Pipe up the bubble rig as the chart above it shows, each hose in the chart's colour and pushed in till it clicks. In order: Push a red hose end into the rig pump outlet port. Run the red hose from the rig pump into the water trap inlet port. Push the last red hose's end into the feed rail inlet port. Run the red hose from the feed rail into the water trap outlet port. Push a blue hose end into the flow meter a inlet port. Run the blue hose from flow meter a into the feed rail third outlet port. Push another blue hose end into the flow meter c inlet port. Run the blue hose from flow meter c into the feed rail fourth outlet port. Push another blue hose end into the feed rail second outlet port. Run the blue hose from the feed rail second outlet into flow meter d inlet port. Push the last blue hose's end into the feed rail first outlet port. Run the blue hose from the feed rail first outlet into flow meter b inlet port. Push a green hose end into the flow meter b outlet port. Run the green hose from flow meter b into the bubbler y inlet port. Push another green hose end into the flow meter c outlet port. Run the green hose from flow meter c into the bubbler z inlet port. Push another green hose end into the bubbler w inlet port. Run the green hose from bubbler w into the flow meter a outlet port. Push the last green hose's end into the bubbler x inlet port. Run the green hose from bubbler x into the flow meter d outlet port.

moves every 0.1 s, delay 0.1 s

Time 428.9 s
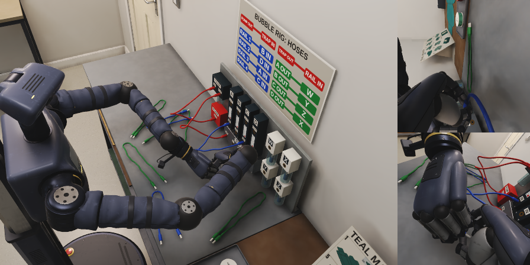C545 R523772462486599493457500590000t519536606i519555608m507545562r490543556l478541551e494720383 L518768459568566532457500590005t516468624i516440625m507456574r490460566l479461560e428725528

Rt500514492 Lt500497500i499500500
Lt499497500i500499500
Lt499496500
Lt499496500
Lt500499499i501504499
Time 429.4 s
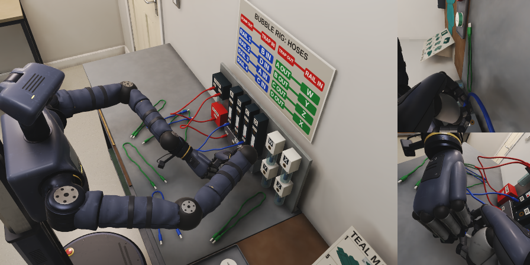C545 R523772462486599493457500590000t518536606i519555608m507545562r490543556l478541551e494720383 L518768459568566532457500590003t516465624i516440626m507456574r490460566l479461560e428725528

Lt500495498i501509497m500501498r500500498l500500498
Lt500496498i501508498m500500497r500500497
Li501505499m500500497r500500497l501500497
Li501504499m500500497r500500497
Lm500500497l500500498
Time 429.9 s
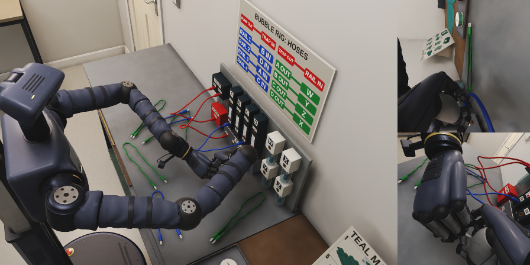C545 R522772462486599493457500590000t518536606i519555608m507545562r490543556l478541551e494720383 L518768459568566532457500590001t516465624i516442625m507456572r490460563l479461557e428725528

Lm500500497r500499498l500499498
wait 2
Lt500492498i501508497m500500499
Lt500489497i501512496m500500497r499499498l500499498
Lt501488497i502512496r500499497
Lm500500497l500499498
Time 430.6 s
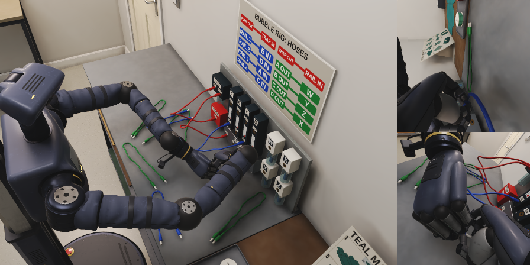C545 R522772462486599493457500590000t518536606i519556608m507545562r490543556l478541551e494720383 L518768459568566532457500590000t516464624i516442625m507456567r490458560l479459554e428725528

Lm500499497r500499498l500500498
Lt500489496
Rt501511495i502489493
Rt500504499i500496498
Rt500499500i501500500
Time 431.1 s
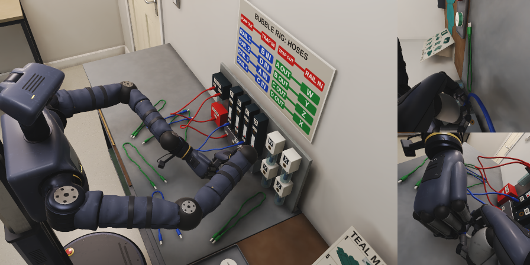C545 R522772462486599493457500590000t518535606i519556608m507545562r490543556l478541551e494720383 L518768459568566532457500590001t516464624i517442625m507455563r490457557l478459551e428725528

Rt500498500i500502500
Rt500497501i500503500
Rt500496501i500504500
Rt499492501i499509500m500499505r500499502l500499501
Rt499495500i498510500m500499506r500498506l500498505
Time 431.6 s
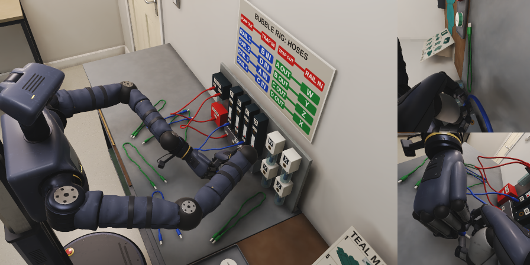C545 R523772462486599493457500590007t518530607i519560608m507545563r490543556l478541551e494720383 L518768459568566532457500590001t516464624i517443625m507455563r490457557l478459551e428725528

Rt500499499m500500507r500499505l500499504 Lt502488496r500500499
Rt500502499i500501500m500500506
Ri500498500m500500505r500500502l501500502
Rr500500502
R500499500r500500502
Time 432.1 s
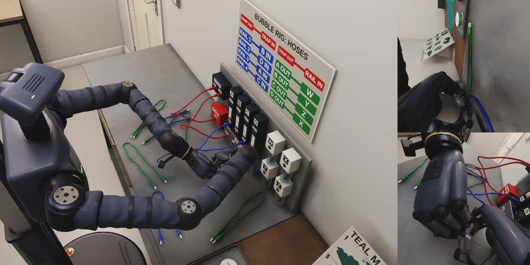C545 R522772462486599493457500590012t518528606i517567608m507544573r490541563l478540556e494720383 L518768459568566532457500590001t515464624i517442625m507455563r490457556l478459551e428725528

R502493500m500500501r500500502l500500502
R504486501
R507477499500500499500l500500502
R511473494501500498500r500499501
R515478477503500495500 Lt503488496i501511496l500499500
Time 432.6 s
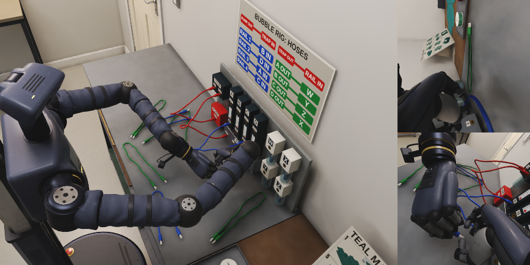C545 R525765461487599493457500590012t517529606i517566608m507544574r490541565l478539559e495718384 L518768459568566532457500590001t515464624i517442625m507455563r490457556l478459551e428725528

R518487462504500491500e501491460 L499499499
R521492453506499489500 L497494498
R522492455508498489500 L495487497
R521492467510496490500 L493478497e502484503
R519492479512494491500 L495474499499499501500
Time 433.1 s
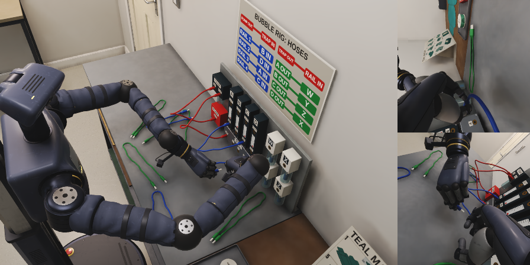C545 R536758442504600505455498589012t517529606i517566608m507544574r490540566l478539559e494715365 L516765458568566532457500590001t516464624i516443625m507455563r490457556l478458551e428724529

R518493491513493492500 L509484506499499502500
R517494497514493493500 L525501513
R517495501515492494500 L534516516500500501500t502486495i502512495
R517495501515493494500 L536525517
R517495501516493495500 L535528517t503484494i503514494
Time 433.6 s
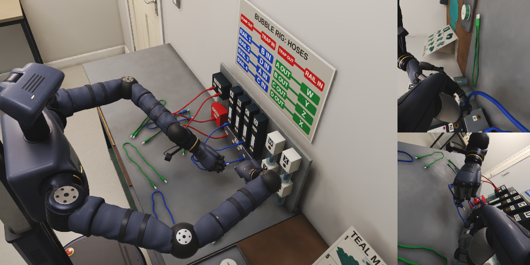C545 R547754439515593534441481579012t517529606i517566608m507544574r490540566l478539559e493719362 L528765464566568532456500590000t516464624i516443625m507455563r490457556l478458551e431719526

R516494500516494495500 L533528516t503481493i503517493
R514496500514495496500 L529526514t502479492i503520492
R512497500511496497500 L523522511t503476490i504522490
R509497501508497499500 L515516507t503474488i505525488
R505497501505498499500 L508511504t502477490i504522490
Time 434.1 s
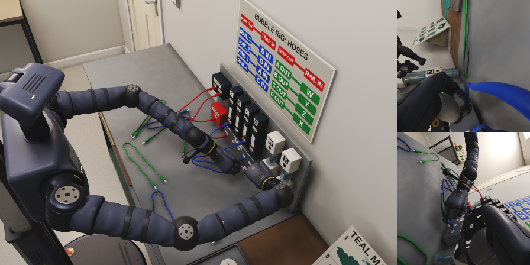C545 R554752440516582555434468567012t517529606i517566608m507544574r490540566l478539559e494721368 L542777470566568532456500590000t517463624i516443625m507455563r490457556l478458551e435722519

R502498501 L503505502t501486495i503514495m500500499r499499499
Lt500490496i501511496
hold
L500500500
Lm500500501
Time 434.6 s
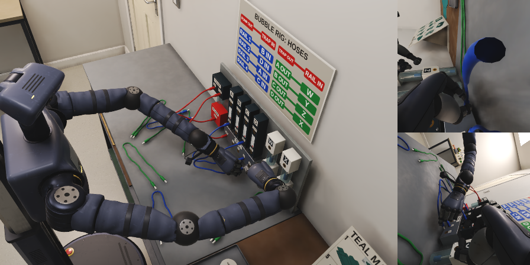C545 R555751441516580558433466566012t517529606i517566608m507544574r490540566l478539559e494720371 L543779471566568532457500590000t517464624i516442625m507455562r489456555l478458551e436723517

hold
L503499500
L506499501
L508499503
L507499503e505493494
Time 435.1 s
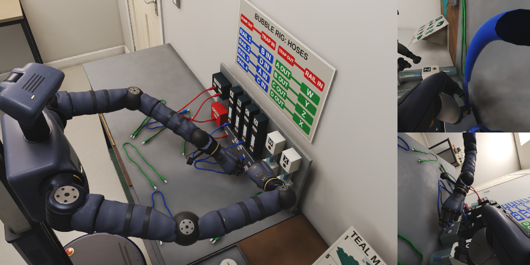C545 R555751441516580558433466566012t517529606i517566608m507544574r490540566l478539559e494720371 L545779472566568532457500590000t517464624i516442625m507455563r489456555l478458551e437722515

L506499503
L504500502
L503500502
L503499501
L502499501
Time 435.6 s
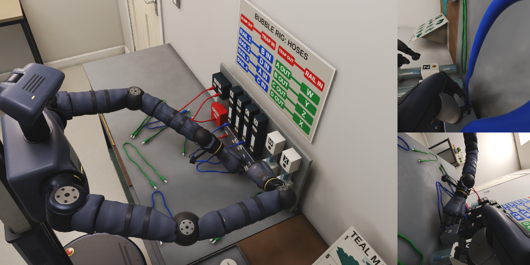C545 R555751441516580558433466566012t517529606i517566608m507544574r490540566l478539559e494720371 L547779473566568532457500590000t517464624i516442625m507455563r489456555l478458551e439720513

L501500501
L501500501
hold
Lt500486495i503514495
Lt499487496i502512496
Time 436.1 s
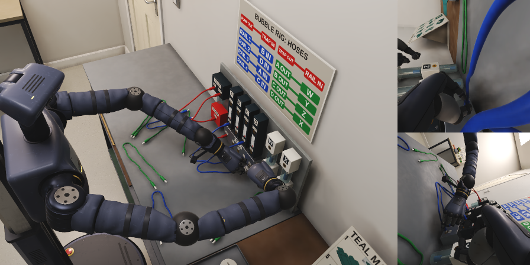C545 R555751441516580558433466566012t517529606i517566608m507544574r490540566l478539559e494720371 L548779473566568532457500590000t517464623i516443625m507455563r489456555l478458551e439720512

Lt500483494i503517493
L497500499t500486496i502514495
L494500498t500484494i502517493
L495501497t499489496i501511496
Lt500489496
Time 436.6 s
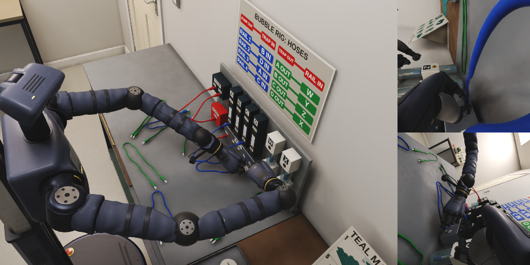C545 R555751441516580558433466566012t517529606i517566608m507544574r490540566l478539559e494720371 L547779472566568532457500590000t516464624i516442625m507455563r489456555l478458551e438720514

hold
hold
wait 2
L500501501
hold
L501500500
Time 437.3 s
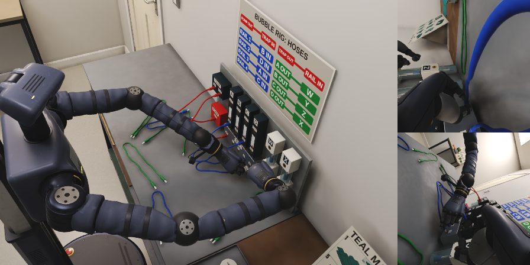C545 R555751441516580558433466566012t517529606i517566608m507544574r490540566l478539559e494720371 L546779472566568532457500590000t516464624i516442625m507455563r489456555l478458551e438721514

L502499500
L502499501
L503500502
L503500502
L503499502t500487496i502513496
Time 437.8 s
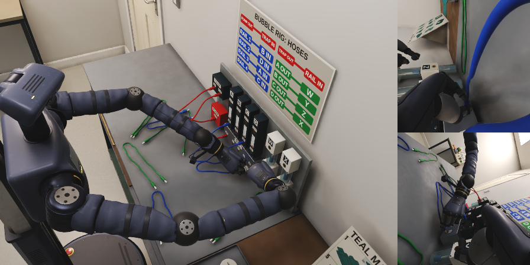C545 R555751441516580558433466566012t517529606i517566608m507544574r490540566l478539559e494720371 L547779472566568532457500590000t517464624i516442625m507455563r489456555l478458551e439720513

Lt500485494i503515494
R501501500 L503500503t500482493i503518492
Lt501479492i504521491
Lt501477490i504522490
Lt501474489i505524489
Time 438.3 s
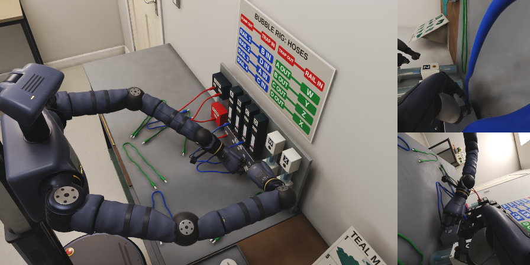C545 R555751440516580558433466566012t517529606i517566608m507544574r490540566l478539559e494720371 L548779472566568532457500590000t517464624i516443625m507455563r489456555l478458551e439720512

hold
L501501502i505525488
L498501501i505525488
L494501499
L494500498t500478491i504522490
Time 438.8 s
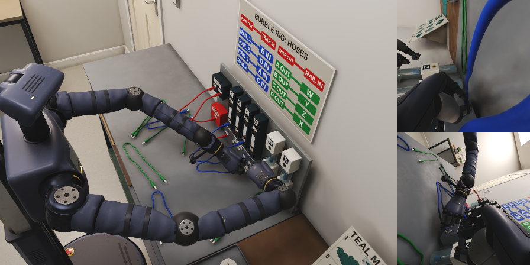C545 R555751440516580558433466566012t517529606i517566608m507544574r490540566l478539559e494720371 L547779473566568532457500590000t517463624i516443625m507455563r489456555l478458551e439720513

Lt500486495i503514495m500500499
Lt500490496i502511496
hold
hold
hold
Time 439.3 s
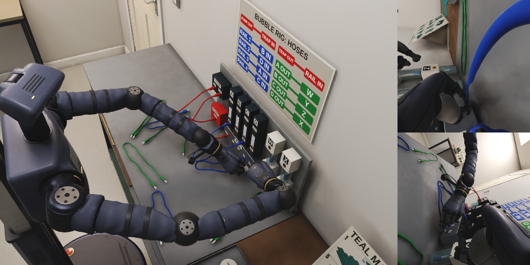C545 R555751441516580558433466566012t517529606i517566608m507544574r490540566l478539559e494720371 L546779472566568532457500590001t515464623i517443625m507455562r489456555l478458551e438721514

L500499501
L500498502e501495500
hold
Lt502488496i501511496m499500501
L501500500
L502500501
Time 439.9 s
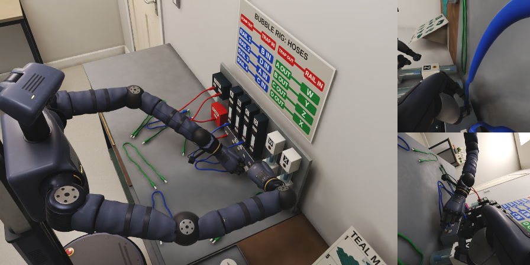C545 R555751440516580558433466566012t517529606i517566608m507544574r490540566l478539559e494720371 L546779472566568532457500590001t515464623i517443625m507455562r489456555l478458551e438719514

L503499502
L503499502
L502500501
L502500500
L501500500
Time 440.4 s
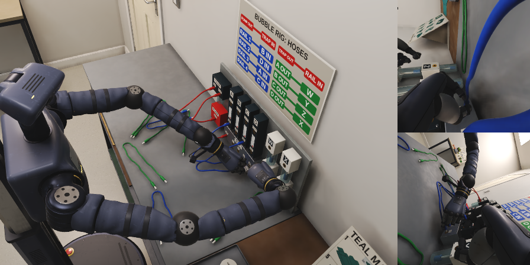C545 R555751440516580558433466566012t517529606i517566608m507544574r490540566l478539559e494720371 L547778473566568532457500590001t516464623i517443625m506455563r489456555l478458551e439719513

hold
hold
hold
hold
L501501500t502487496i501512496
L501501501t503485495i502513495
